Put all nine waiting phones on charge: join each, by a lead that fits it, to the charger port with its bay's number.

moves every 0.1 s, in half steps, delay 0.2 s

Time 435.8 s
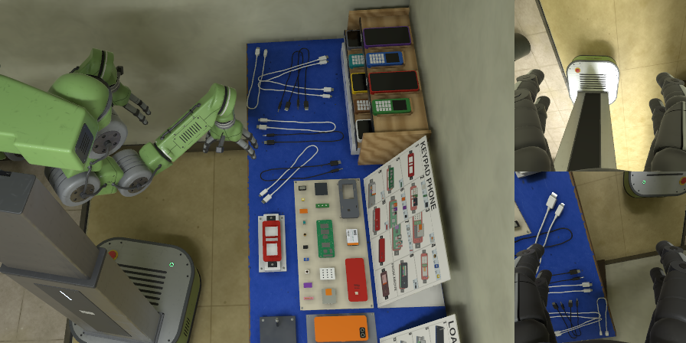C562 R452884473500600500402500518126t518426647i518574647m482574647r482426647e391835428 L366884507500600500598500482126t518574647i518426647m482426647r482574647e308837459

R498498498 L498498498
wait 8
R502498502 L495500497500498500500
R521498517 L486498489498484500500
R546498531 L475494476494468501500
R575496542500502500500 L467490464488450499500
R592490535500508498500 L463488457486436499500
R586480483500520498500 L465486453484430496500
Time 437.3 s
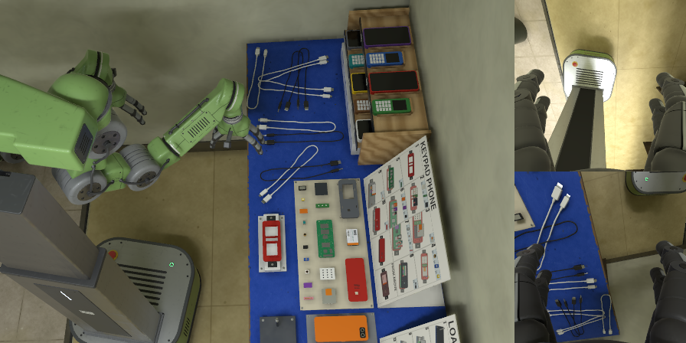C562 R461884479499600499402499518126t518426647i518574647m482574647r482426647e401834435 L362883502501600495600499505126t518574647i518426647m482426647r482574647e305838456

R571470420500532498500 L472486453482428496500e465502472
R556464388503536497500 L479484456485428495500e467504472
R546462379501536496500 L484482462486426491500e469510473
R538466375498538498500 L490484471486426489500e471514473
R532466378498538500500 L494482482488428489500
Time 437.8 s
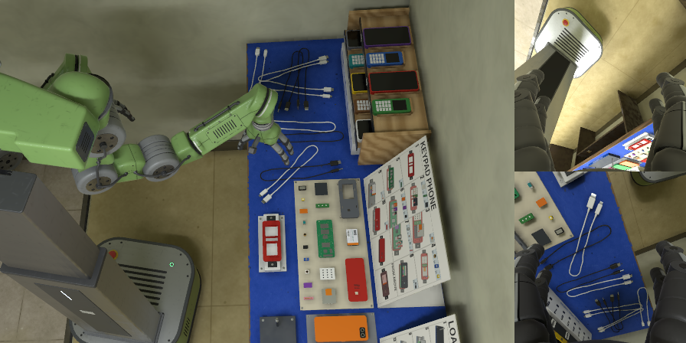C562 R481877461500600501410500544126t518426647i518574647m482574647r482426647e410830434 L356878491514598486574499567126t518574647i518426647m482426647r482574647e295840448

R515468380498536500500 L497482495491428488500
R498468381498534500500 L498480502493428486500
R501468379498536500500 L491480510495428485500
R510468381498534500500 L486478515498428483500
R512472400498528500500 L480476524500428484500
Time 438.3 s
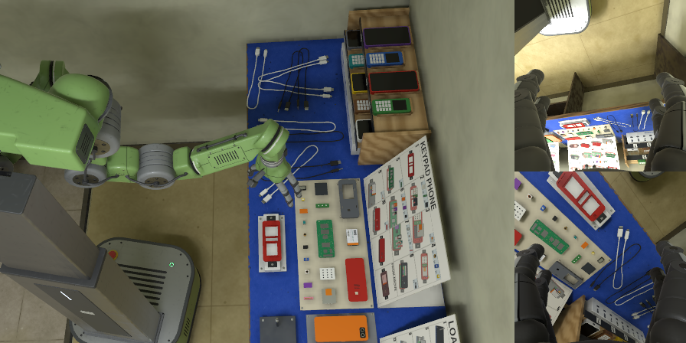C562 R485869429500600501430499571126t518426647i518574647m482574647r482426647e411826426 L355873490534594495515500599126t518574647i518426647m482426647r482574647e288846440

R511480425498520500500 L476476532502428484500
R505490460498512500500 L467476536504428484500
R501496488 L456476539505428487500
L441474542509428488500
L433474540511430488500
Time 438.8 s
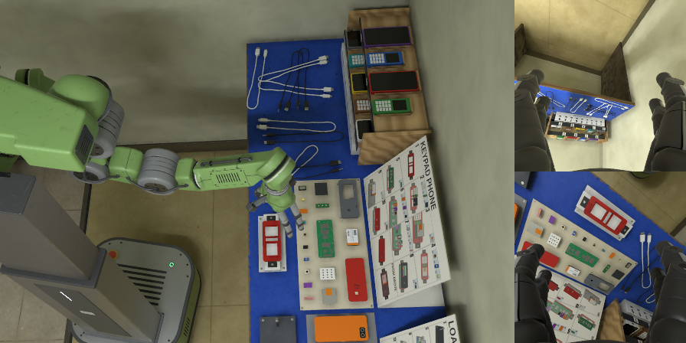C562 R488864412500600501443499582126t518426647i518574647m482574647r482426647e414823422 L348866499541588524449500586126t518574647i518426647m482426647r482574647e281849432

L440478531510442492500
L452484522507458495500
L473492512505478497500
L491498504
hold
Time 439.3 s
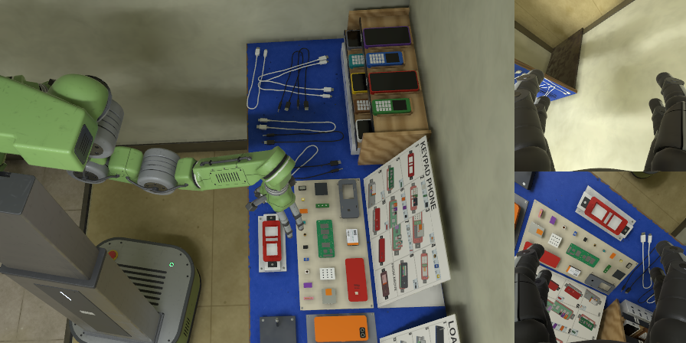C562 R488864412500600500442500582126t518426647i518574647m482574647r482426647e414823422 L335861508531582547416501555126t518574647i518426647m482426647r482574647e277849424

hold
hold
hold
R496498499 L496500499
R496496499
L496500499
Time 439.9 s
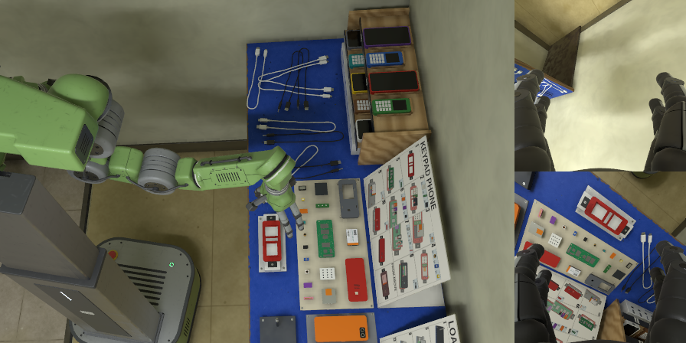C562 R488864412500600500442500582126t518426647i518574647m482574647r482426647e414823422 L335861508531582547416500555126t518574647i518426647m482426647r482574647e277849424

hold
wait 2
R498504500 L498504500
R498516500e502522500 L498518500e500518502
R498532502e502540500 L498534500e502536502
R498546502e500548500 L498546500e500546502
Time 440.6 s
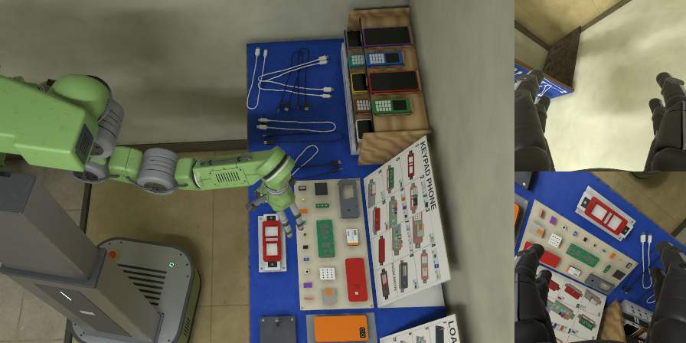C562 R488865412500600500442500582126t518426647i518574647m482574647r482426647e414824422 L334862508531582547416500555126t518574647i518426647m482426647r482574647e276850423

R498550500e500548500 L498550502e498546500
R498546500e500548500 L498548502e500546500
R498534500e502540500 L498536500e501542504
R498518500 L498518500e501526504
hold
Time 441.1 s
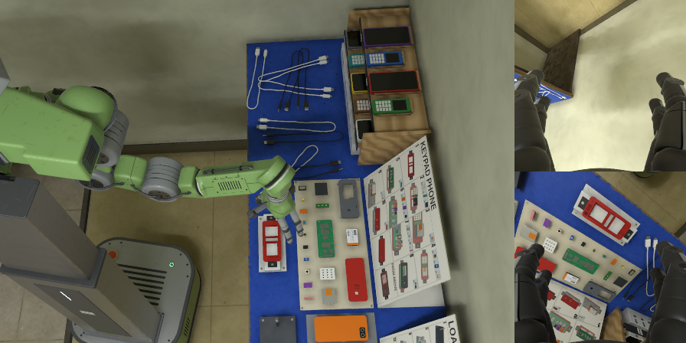C562 R488877412500600500443500582126t518426647i518574647m482574647r482426647e414837422 L334875508531583547416500555126t518574647i518426647m482426647r482574647e276862423

hold
L498502500
hold
hold
B502499497
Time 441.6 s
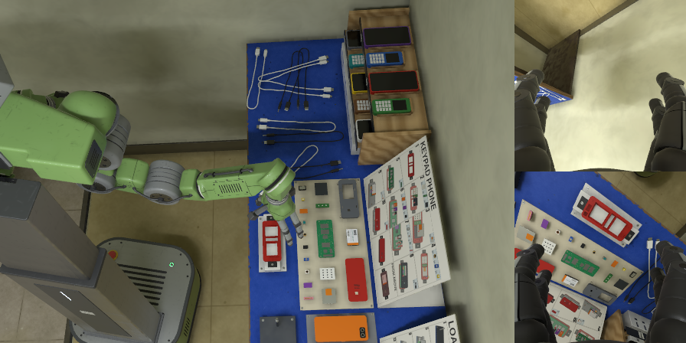C562 R488879412500600500442500582126t518426647i518574647m482574647r482426647e414838422 L334876508531582547416500555126t518574647i518426647m482426647r482574647e277863424

B508498490
R498500502 B516496479
B524494469
B532491459
B538489450
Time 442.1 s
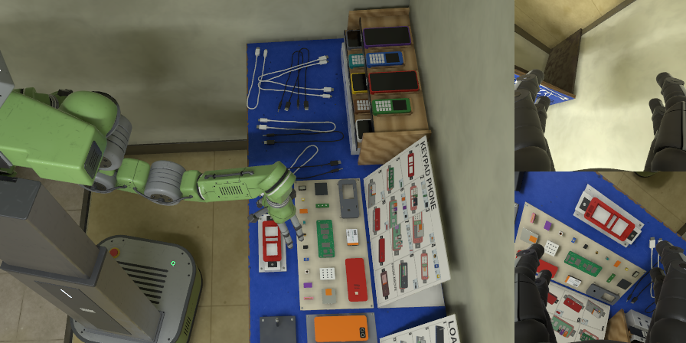C562 R489879409500600501446500584126t518426647i518574647m482574647r482426647e417838423 L340876511533582546419500558126t518574647i518426647m482426647r482574647e280863433

B544487442
B549485435
B553484430
B556483426
B559481422
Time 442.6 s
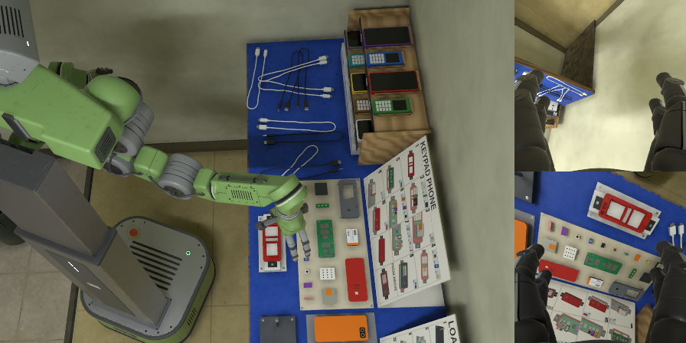C562 R496879398500600500465500594126t518426647i518574647m482574647r482426647e430838427 L372876530542582538433500574126t518574647i518426647m482426647r482574647e298863467

B560481421
B561481420
B560481421
B557482424
B554483428
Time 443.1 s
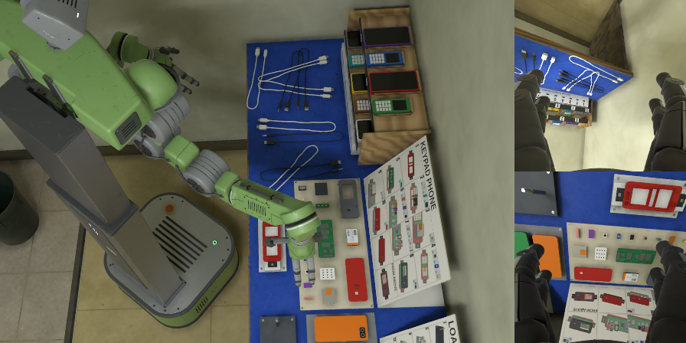C562 R503879381500600500494500600126t518426647i518574647m482574647r482426647e447838427 L423876543551582524458500591126t518574647i518426647m482426647r482574647e334863504

B551484433
B546486440
B539489448
B533491456
B526493466
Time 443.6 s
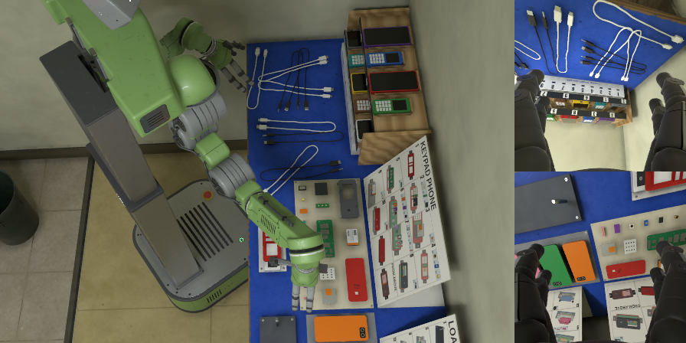C562 R504879364500600500520500598126t518426647i518574647m482574647r482426647e461838423 L468876541555583510482500598126t518574647i518426647m482426647r482574647e369863526

B519495476
B510497486
hold
hold
hold
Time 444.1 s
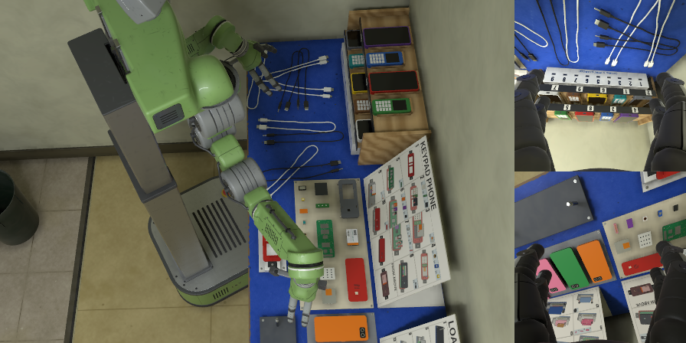C562 R503879358500600500529500596126t518426647i518574647m482574647r482426647e465838421 L485876537556583505492500600126t518574647i518426647m482426647r482574647e382863531

hold
hold
hold
L515518481499502506500t500495500i500505500m500505500r500495500
L526538457499502514500t500490500i500510500m500510500r500490500
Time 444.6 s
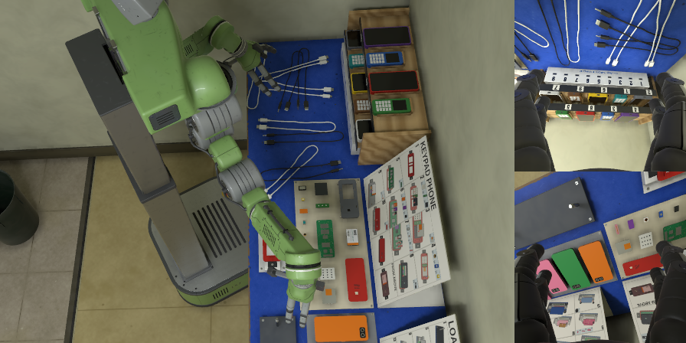C562 R503879358500600500529500596126t518426647i518574647m482574647r482426647e465838421 L484876537556582505492500600126t518574647i518426647m482426647r482574647e382863531

L536554439499502520500t500489500i500512500m500512500r500488500
L543564426499504524500t500490500i500511500m500511500r500489500
L547568418496506526500t500493500i500511500m500511500r500489500
L547566418496504526500t500495500i500511500m500511500r500489500
L547566420498504526500t500495500i500511500m500511500r500489500
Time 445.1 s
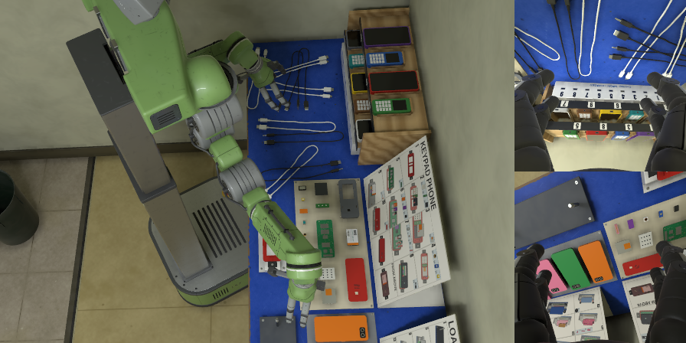C562 R503879358500600500529500596126t518426647i518574647m482574647r482426647e465838422 L492890522542591503494499600103t518560647i518441647m482441647r482559647e401866533

L547566420498506526500t500494500i500511498m500511498r500489498
L547568420496506526500t500492499i500511493m500511493r500489493
L549566421496504526500t500491500i500512488m500512488r500488488
L549566421497504524500t500491497i500512486m500512486r500488486
L546566422497504524500t500491494i500511491m500511491r500489491
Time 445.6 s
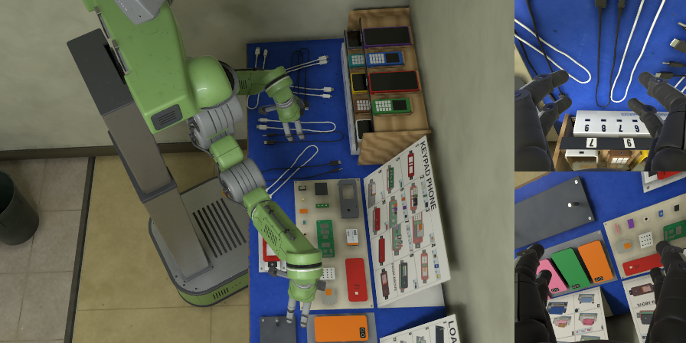C562 R503879358500600500529500596126t518426647i518574647m482574647r482426647e465838422 L505909500518598501498499600074t518549646i518460642m482460642r482540642e427865524

L536560439498504520500t500491490i500510495m500510495r500490495
L526550459497504512500t500489488i500510499m500510499r500491499
L511528480497502505500t500490491i500512500m500512500r500488500
L501508496t500492495i500507500m500505500r500493500
Lt500493498i500505500m500505500r500495500
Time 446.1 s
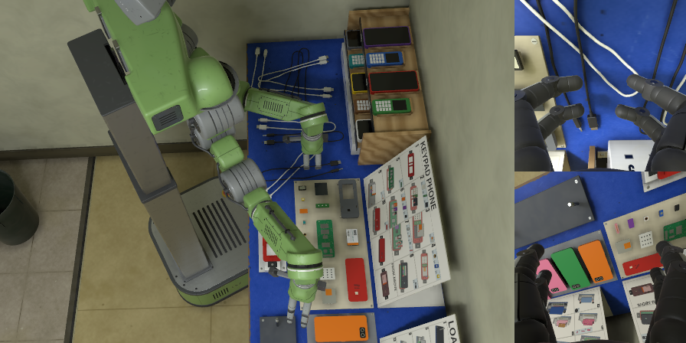C562 R503879358500600500529500596126t518426647i518574647m482574647r482426647e465838422 L515925483499600501501499600040t518532634i518477631m482477631r482523631e445859514

Lt500493499i500503500m500504500r500496500
Lt500490500r500497500
L500500500t500498499i500504498m500504498r500496498
Lt500493496i500513493m500513493r500487493
L500500500t500496500i500501500m500501500r500499500
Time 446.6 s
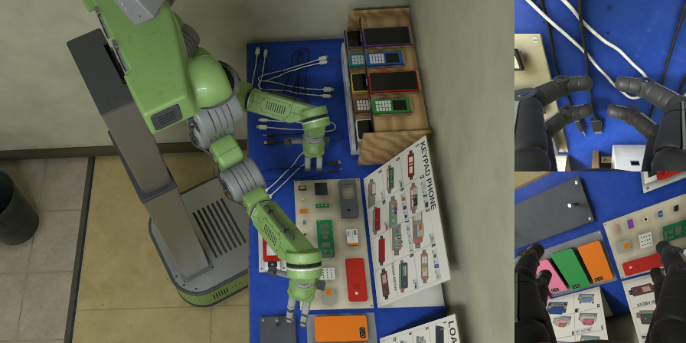C562 R503879358500600500529500596126t518426647i518574647m482574647r482426647e465838422 L515925483499600500501500600019t518519631i518484631m482485631r482515631e445859515

L515506497494494499500t500499500i500499501m500499501r500501501
L532512493490490500500t500499502i500494503m500494503r500506503
L537516492490490500500
L528518492490490498500i500498501
L515520495t500499500
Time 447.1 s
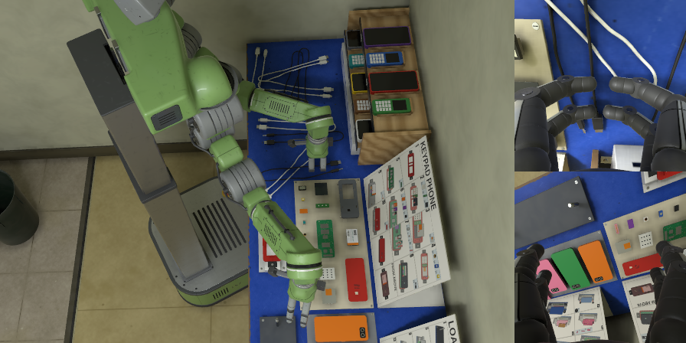C562 R503879358500600500529500596126t518426647i518574647m482574647r482426647e465838422 L520927481499600495497505600013t518516630i518487630m482487630r482513630e450856514

L504518499
L500510502
hold
Lr500501501
Lt500501501m500499501
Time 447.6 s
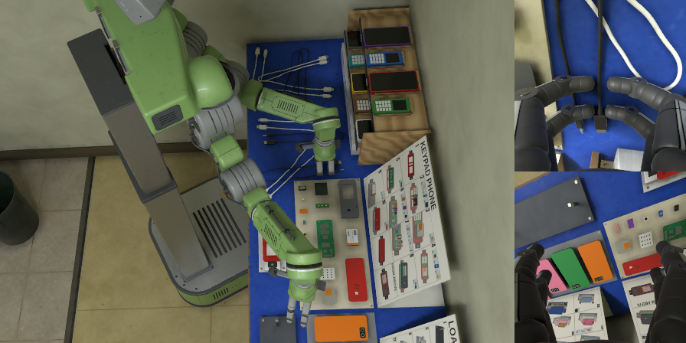C562 R503879358500600500529500596126t518426647i518574647m482574647r482426647e465838422 L524931480501600492493508599012t518514630i518486630m482486630r482514630e453855514

Lt500498501i500502500m500502501r500499501
Lt500496501i500505500m500504501r500496501
Lt500496501m500505500
Lt500496501i500505500m500505500r500496501
Li500505500m500505500r500496501
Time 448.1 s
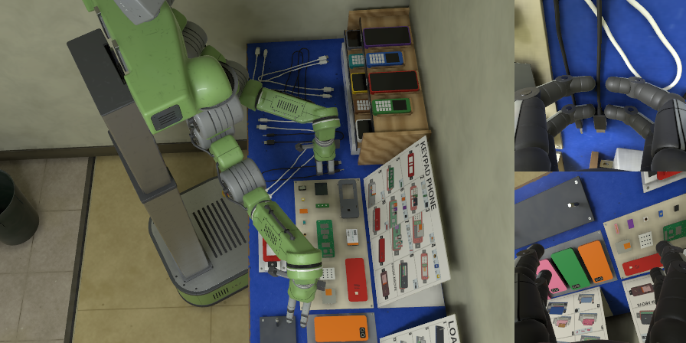C562 R503879358500600500529500596126t518426647i518574647m482574647r482426647e465838422 L524931480501600492493508599006t518511630i518489630m482488631r482511630e453855514

Lt500497500i500505500m500505500r500496500
L496504501t500496500i500505500m500500499r500501500
Li500505500m500500499r500501500
Lt500500499i500502499m500502499r500499500
Lt500498497i500506496m500506497r500494497
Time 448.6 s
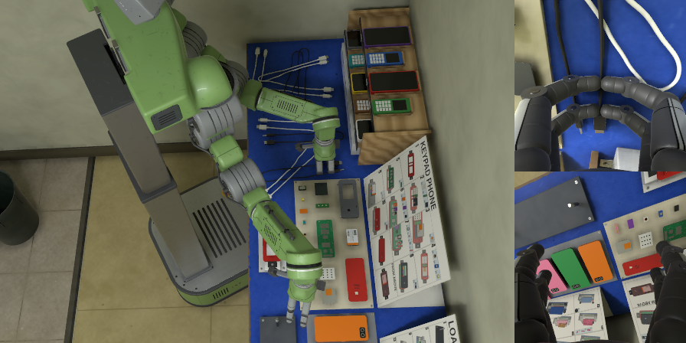C562 R503879358500600500529500596126t518426647i518574647m482574647r482426647e465838422 L524931480501600492493508599000t518507631i518493632m482491631r482509631e453855514

L496504501t500497498m500507497r500493497
L496492501t500496498i500506496
L495476503
L498458502
L498452502i500507496m500507496r500494496
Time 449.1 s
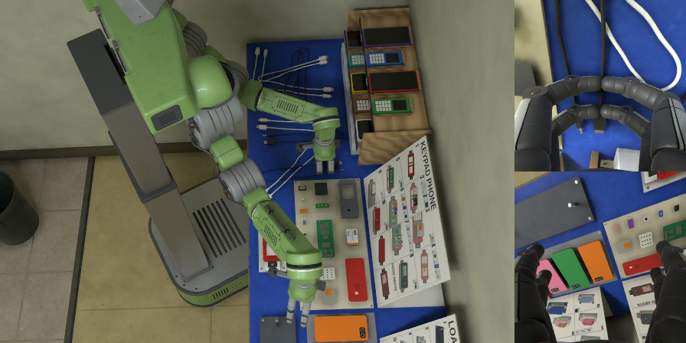C562 R503879358500600500529500596126t518426647i518574647m482574647r482426647e465838422 L523930480500600492493508599000t518508631i518494631m482493631r482508630e452855514

L498466500t500495497i500508495m500508496r500493496
Li500509495m500509495r500492495
Lt500494496i500510494r500491495
Lt500496498i500506496m500506497r500494497
L498498502t500497498i500505497m500505497r500495497
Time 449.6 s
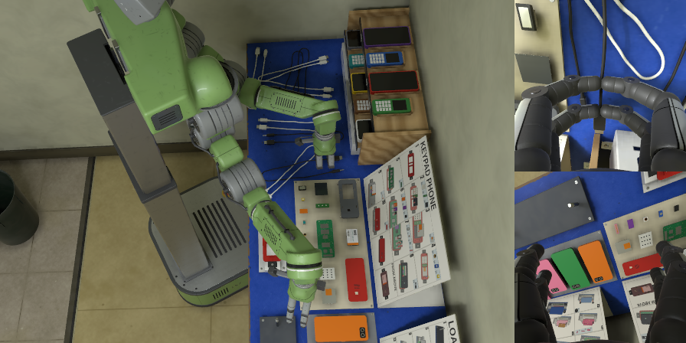C562 R503879358500600500529500596126t518426647i518574647m482574647r482426647e465838422 L523922480501600492493508599000t518508631i518494631m482493631r482508630e451855514

hold
L497494514t500495497i500508495m500507496r500493496
L496488536502504500500m500508496r500492496
L497490559502506500500
L501502576504506501500t500494497i500509495m500509495r500491495
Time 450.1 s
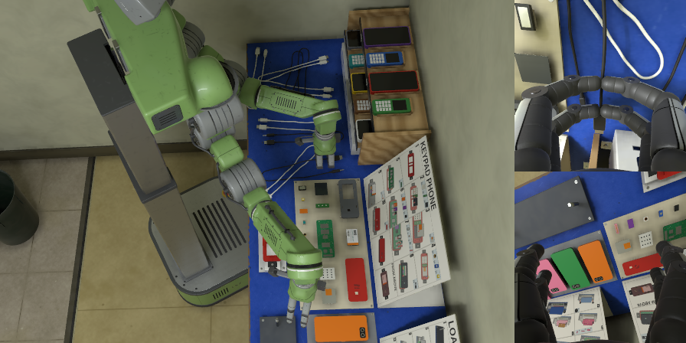C562 R503879358500600500529500596126t518426647i518574647m482574647r482426647e465838422 L523922482500600492494508599000t518508631i518494631m482493631r482508631e451856516

L510512572503506503500t500495497i500508495m500508495r500492495
L528512541
L530506513i500509495
L514502501t500494496i500510494m500510494r500490494
L502500500m500509495r500491495
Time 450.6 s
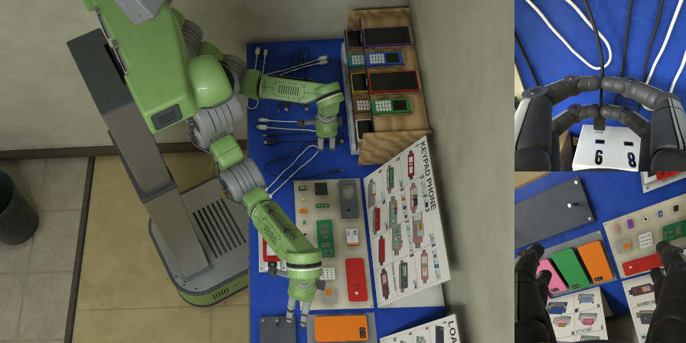C562 R503879358500600500529500596126t518426647i518574647m482574647r482426647e465838422 L528923497499600494498506600000t518508631i518494631m482493631r482508631e454854520

L496498501500500498500t500495497i500509495m500508495r500492495
hold
hold
hold
hold
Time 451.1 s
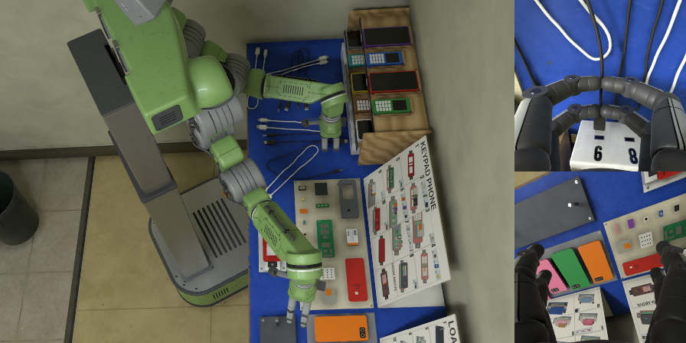C562 R503879358500600500529500596126t518426647i518574647m482574647r482426647e465838422 L529923497499600494498506600000t518508631i518494631m482493631r482508631e454854520

L498498498
hold
hold
L498498502
hold
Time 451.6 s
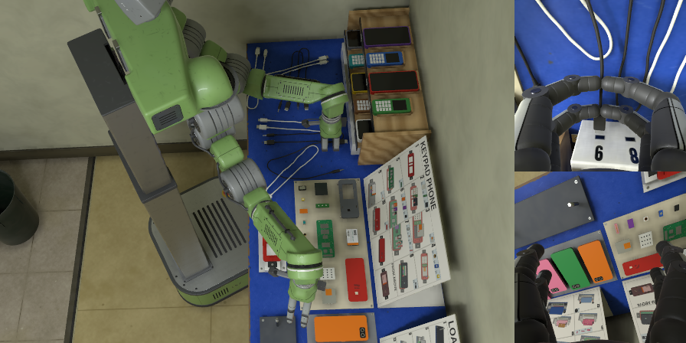C562 R503879358500600500529500596126t518426647i518574647m482574647r482426647e465838422 L529923497499600494498506600000t518508631i518494631m482493631r482508631e455854520

hold
L502498502500500498500
L508496502501500496500
L510498502
L508500502
L508502502
